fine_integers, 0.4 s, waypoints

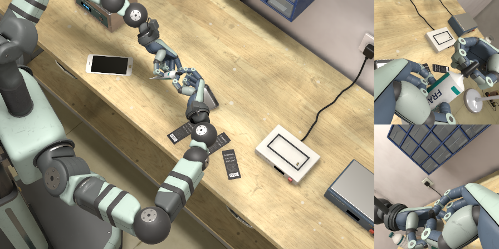R 471 -122 318, -32 94 7, 93 33 -15, 1, tips 15 28 90, 17 47 92, 5 37 57, -8 34 51. L 454 -103 278, -44 -85 -29, -80 22 56, 19, tips 13 -17 91, 15 -58 91, 5 -38 53, -8 -36 46. Camera -31 -900 1794, 26 38 -89, 85 -52 3
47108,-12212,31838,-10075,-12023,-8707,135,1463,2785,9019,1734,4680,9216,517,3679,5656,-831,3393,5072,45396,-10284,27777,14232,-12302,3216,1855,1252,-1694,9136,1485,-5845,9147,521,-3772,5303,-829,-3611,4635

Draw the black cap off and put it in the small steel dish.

47113,-12301,31891,-8743,-12950,-8703,0,1582,3715,8580,1792,3692,8609,517,3679,5456,-831,3393,4872,45208,-10275,27850,13197,-12180,2112,354,1348,-2288,8780,1614,-4898,8771,521,-3774,5295,-826,-3561,4676
